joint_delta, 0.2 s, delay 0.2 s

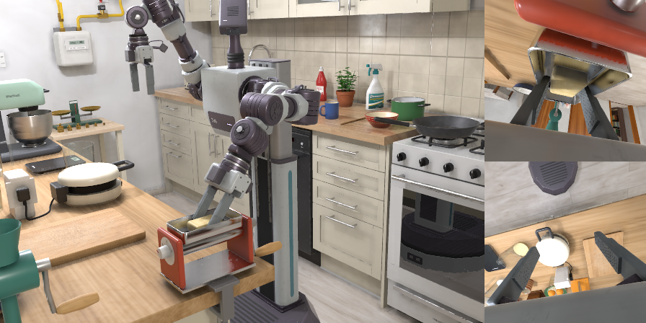R joints 151 -6 -119 75 -77 67 162, 446 26 371, 0 0 -100, 0 100 0, 104. L joints 99 71 -90 57 -62 7 77, 604 635 133, 61 0 -79, 0 100 0, 54. Torso joints 701. Camera 1142 1564 582, -55 -79 -27, -81 58 -4

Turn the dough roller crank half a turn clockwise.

R500501501501500499501500 L551503510501442484490500
